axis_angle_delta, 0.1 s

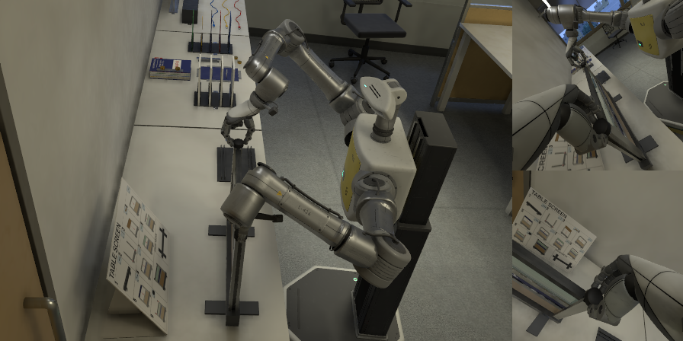R 515 31 378, -7 -4 -100, 99 9 -7, 27, tips 15 29 134, 26 73 135, 7 72 135, -11 47 60. L 474 451 380, -1 -6 -100, -13 99 -5, 28, tips 15 -28 134, 26 -72 135, 7 -73 135, -11 -46 60. Base. Camera 468 1397 1317, -1 -79 -61, -99 -6 9

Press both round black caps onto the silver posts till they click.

right position: 0.0 0.0 -0.2; gripper: 1.3; thumb: -0.1 2.0 -0.6; index: -0.1 -1.0 -0.2; middle: 0.0 -0.8 -0.3; ring: 0.0 -0.1 0.0
left position: 0.0 0.0 -0.2; rotation: -0.97 0.07 0.22 0.1; gripper: 1.3; thumb: -0.2 -2.0 -0.6; index: -0.2 1.1 -0.3; middle: -0.1 1.0 -0.4; ring: 0.0 0.0 0.0
base: 0.0 0.0 0.0
